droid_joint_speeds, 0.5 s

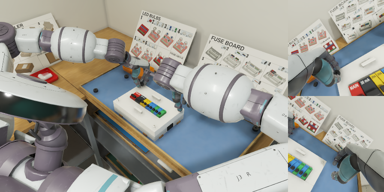R joints 152 55 -104 132 69 -88 95, 644 -181 161, 0 0 -100, 95 -32 0, 22, tips 21 37 153, 34 79 154, 9 79 155. L joints 148 43 -113 111 70 -55 59, 782 90 99, 0 1 -100, -95 30 0, 14, tips 22 -38 154, 34 -74 155, 9 -72 154. Torso joints 276. Camera -44 -398 824, 66 38 -65, 46 -89 -6

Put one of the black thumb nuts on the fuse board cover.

[0.00, 0.00, 0.00, 0.00, 0.00, 0.00, 0.00, 0.81, 0.000, 0.000, 0.000, 0.000, 0.000, 0.000, 0.000, 0.000, 0.000, -0.18, 0.09, 0.19, -0.25, 0.95, 0.27, -1.89, 1.00, 0.000, -0.002, -0.001, 0.000, 0.002, 0.000, -0.002, 0.002, 0.000, -0.001]
